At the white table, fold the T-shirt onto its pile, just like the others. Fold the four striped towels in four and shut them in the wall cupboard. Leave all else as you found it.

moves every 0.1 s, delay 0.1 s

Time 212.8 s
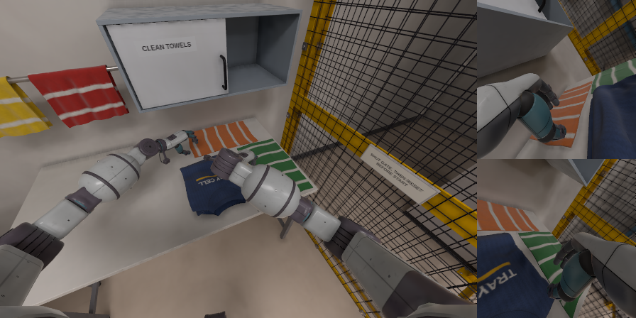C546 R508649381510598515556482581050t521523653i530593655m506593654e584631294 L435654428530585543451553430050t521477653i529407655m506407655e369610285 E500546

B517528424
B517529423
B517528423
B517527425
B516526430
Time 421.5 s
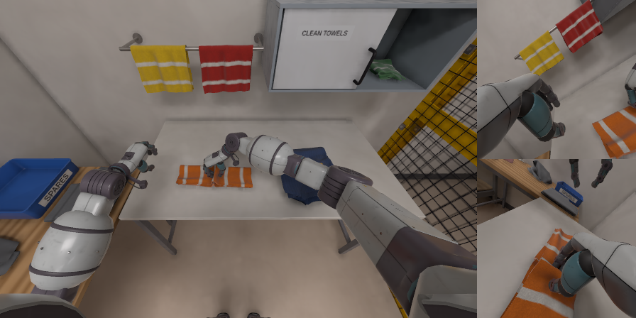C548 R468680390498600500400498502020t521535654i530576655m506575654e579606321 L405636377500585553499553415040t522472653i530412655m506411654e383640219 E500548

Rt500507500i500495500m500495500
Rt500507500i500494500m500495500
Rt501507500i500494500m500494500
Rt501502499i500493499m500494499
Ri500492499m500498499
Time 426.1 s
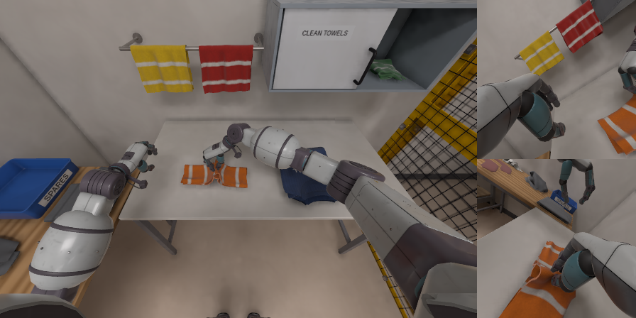C548 R469662390492600501400492503000t518543653i529563654m505566655e585601322 L405636377500585553499553415040t522472653i530412655m506411654e383640219 E500548

R500486500499500501500
R500491500
hold
R500499500
hold
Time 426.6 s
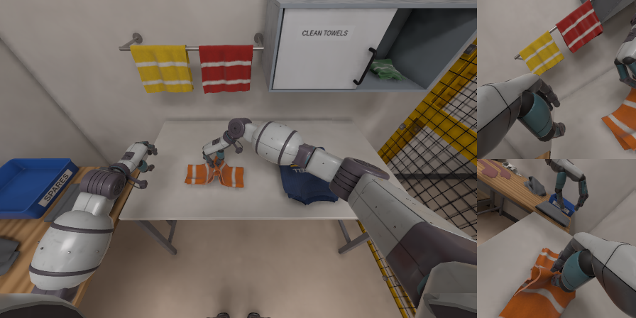C548 R469658390492600500400492503000t517544653i529563654m505566655e586600323 L405636377500585553499553415040t522472653i530412655m506411654e383640219 E500548

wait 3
R500495500500500501500
R500488500
R501478500500500501500
R502470500500500502500e509487505
R502465500
R502463500500501502500
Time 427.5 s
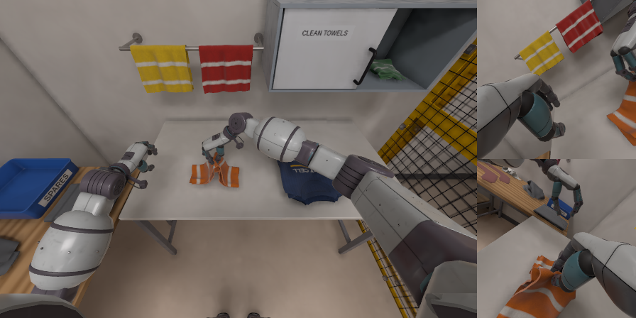C548 R470645390489599501401489503000t517544653i529563654m505566655e590595324 L405636377500585553499553415040t522472653i530412655m506411654e383640219 E500548

R503463500500503503500
R506462500500506503500
R509463499500507503500
R512465498500508503500e521487497
R514467499500509503500e524487495
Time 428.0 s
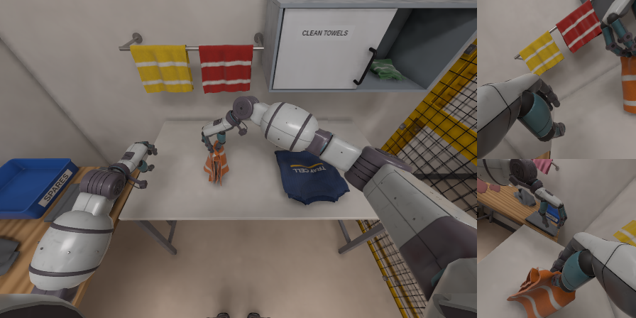C548 R473627390485599502402485511000t517544653i529562654m505566655e599589324 L405636377500585553499553415040t522472653i530412655m506411654e383640219 E500548

R516469499501511504500e525489493
R519472499501512504500i499479490
R523473500501512503500
R527473500501512503500
R530475499501513503500
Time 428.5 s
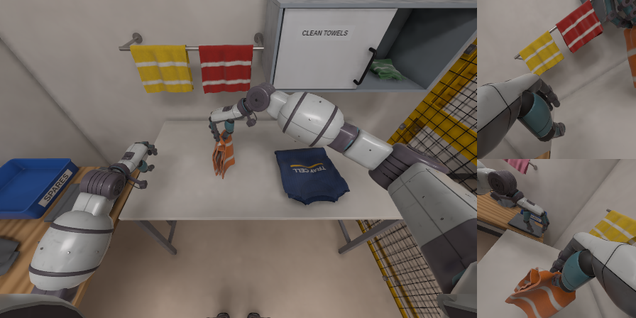C548 R483611390480598508408479532000t517544653i530562654m505566655e613583318 L405636377500585553499553415040t522472653i530412655m506411654e383640219 E500548

R532477499502513503500
R534478500502512503500
R535479500501512504500
R534480500501513504500
R534482500502513503500
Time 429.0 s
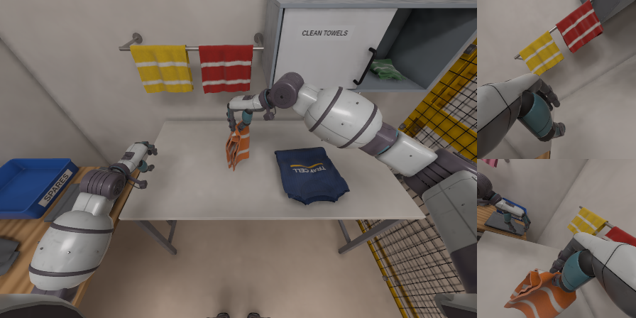C548 R501599390477596515419472552000t516544653i530562654m505566655e629580308 L405636377500585553499553415040t522472653i530412655m506411654e383640219 E500548

R533482500502512503500e526490479
R533484500502511503500
R533484500502510503500
R534486500501509503500
R534484501502509503500
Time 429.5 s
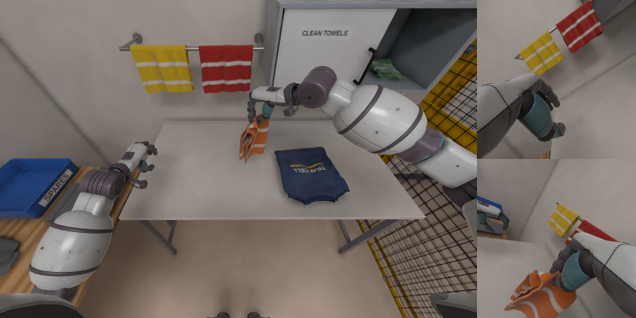C548 R521588390475594524435465567000t515544653i530561654m505567656e642576296 L405636377500585553499553415040t522472653i530412655m506411654e383640219 E500548

R535486502502509503500
R535487501502509503500
R535487502502509503500
R535488502502509503500
R536490502502509503500
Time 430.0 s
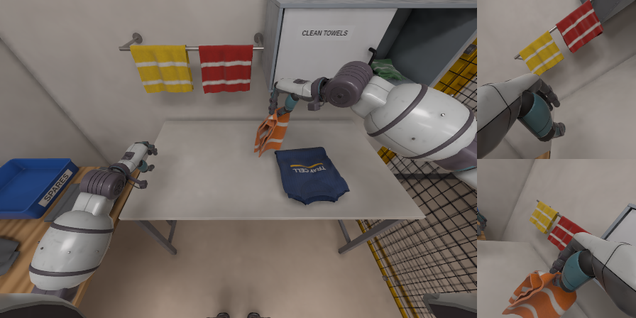C548 R538582391474591531448459575000t515544653i530561654m505567656e652572283 L405636377500585553499553415040t522472653i530412655m506411654e383640219 E500548

R537490502502509503500
R536491503502509503500e516488476
R534492503502508503500
R526494502502506502500
R516497501501504501500
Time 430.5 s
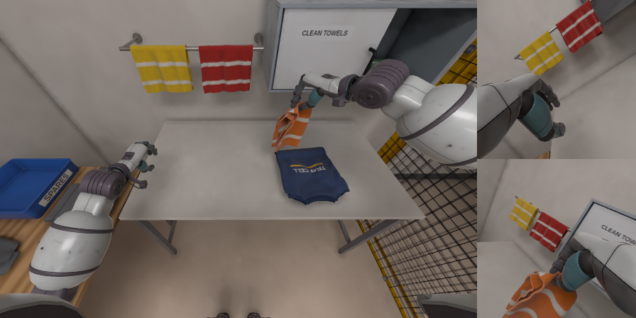C548 R557576393474589539462454580000t514545653i530561654m505567656e660566271 L405636377500585553499553415040t522472653i530412655m506411654e383640219 E500548

R506499501
R502500501
R500500500
R500500500501501500500
hold
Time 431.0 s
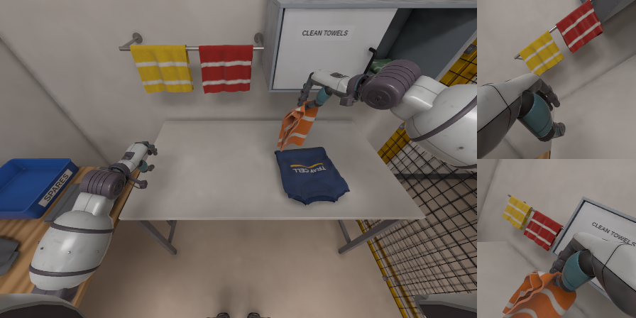C548 R559576393475588540465453581000t514545653i530561654m505567656e661566270 L405636377500585553499553415040t522472653i530412655m506411654e383640219 E500548

hold
hold
Re499504501
Re496513501
Re493522502
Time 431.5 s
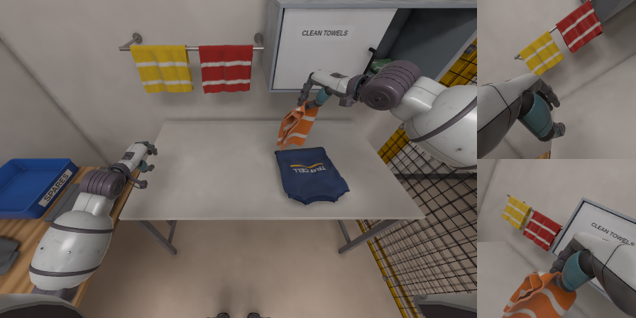C548 R559576393475588541465453581000t514545653i530561654m505567656e660569270 L405636376500585553499553415040t522472653i530412655m506411654e383640219 E500548

R500499500500500500500e491525502
Re489527503
R499499500e488528503
Re486530504
Re484531504
